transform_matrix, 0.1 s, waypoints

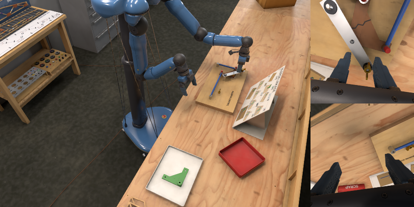R 412 -215 168, 35 0 -94, 28 95 10, 94. L 666 175 108, 0 0 -100, -5 100 0, 48. Base. Camera 689 -1324 1286, -29 61 -74, 92 39 -3
right matrix: -0.892 0.281 0.354 0.412 0.299 0.954 -0.003 -0.215 -0.338 0.103 -0.935 0.168; gripper: 0.094
left matrix: -0.999 -0.052 -0.002 0.666 -0.052 0.999 -0.002 0.175 0.002 -0.002 -1.000 0.108; gripper: 0.048
base: 0.000 0.000 0.000

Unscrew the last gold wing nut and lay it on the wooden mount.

right matrix: -0.892 0.281 0.355 0.412 0.300 0.954 -0.003 -0.215 -0.339 0.104 -0.935 0.169
left matrix: -1.000 -0.006 -0.004 0.663 -0.006 1.000 -0.002 0.157 0.004 -0.002 -1.000 0.108
